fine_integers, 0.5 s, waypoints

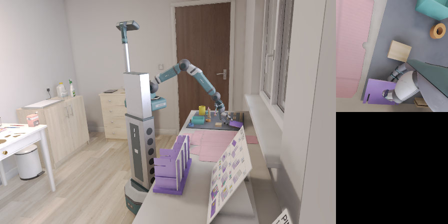R 386 -578 50, 17 -85 -49, 15 52 -84, 26, tips 16 26 125, 21 67 125, 4 67 126. Base. Camera -1152 -1586 669, 63 72 -28, 74 -67 -5
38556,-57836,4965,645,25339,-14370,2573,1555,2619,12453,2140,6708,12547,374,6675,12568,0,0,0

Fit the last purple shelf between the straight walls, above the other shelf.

38570,-57894,5070,647,25339,-14371,467,1467,3695,12456,2141,5600,12555,374,5462,12580,0,0,0
